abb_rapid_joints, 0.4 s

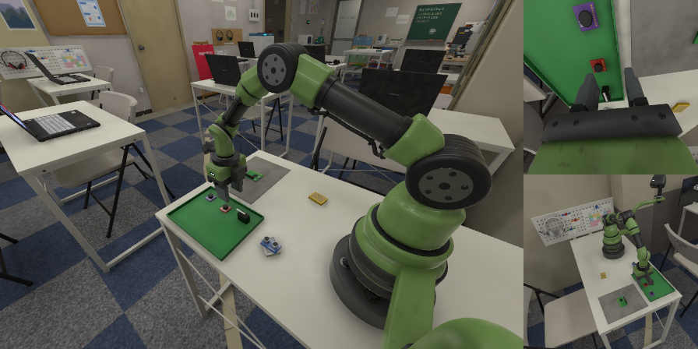R joints -4 62 78 -13 46 -8, 387 23 59, 0 -1 -100, 0 -100 1, 42. Camera 54 311 423, 50 -64 -58, -79 -61 0
MoveAbsJ [-3.7,61.9,78.3,-12.8,46.0,-7.8], vmax, fine, tool0;
g_MoveTo 41.8;

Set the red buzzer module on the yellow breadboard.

MoveAbsJ [-6.6,61.0,80.8,-11.6,44.4,-5.0], vmax, fine, tool0;
